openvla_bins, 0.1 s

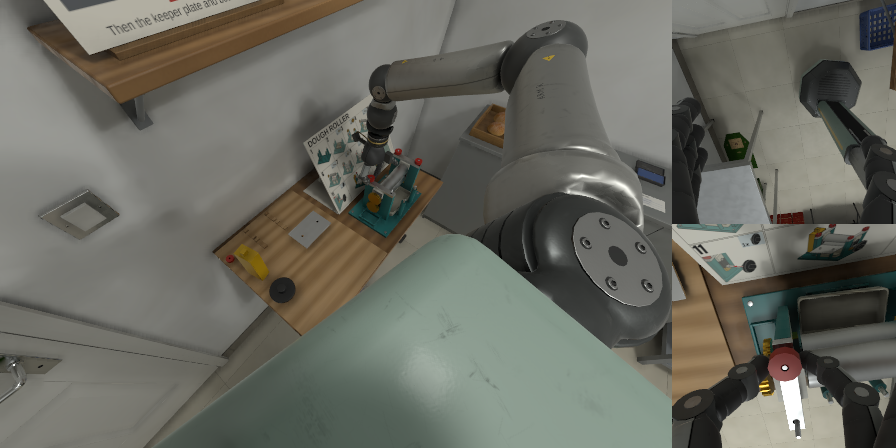R 119 -156 817, 0 55 83, 70 -60 40, 21, tips 0 -20 145, 23 101 130, 0 19 150, -23 104 128. L -521 230 74, 1 55 84, 81 -50 31, 126, tips 0 76 145, 23 -74 147, 0 -74 147, -23 -74 147. Base. Head -36 56. Camera 767, 0 -55 -83

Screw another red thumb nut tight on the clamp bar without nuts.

128 128 128 128 150 160 13 128 128 128 128 128 128 128 128 128 128 128 128 128 128 128 128 128 128 255 128 128 128 128 128 128 128 128 128 128 128 128 128 128 128 128 128
